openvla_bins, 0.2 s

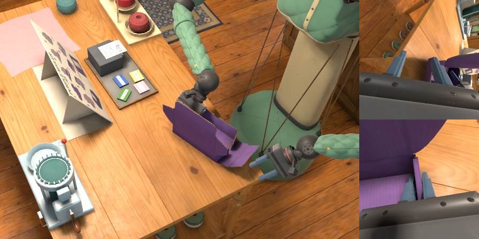R -6 16 1973, -56 80 22, -77 -60 21, 14. L 285 190 1811, -82 45 36, -55 -79 -27, 54. Base. Camera 1641, 6 -58 -81

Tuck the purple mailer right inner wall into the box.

128 125 124 128 128 128 29 131 120 122 110 159 139 119 128 128 128
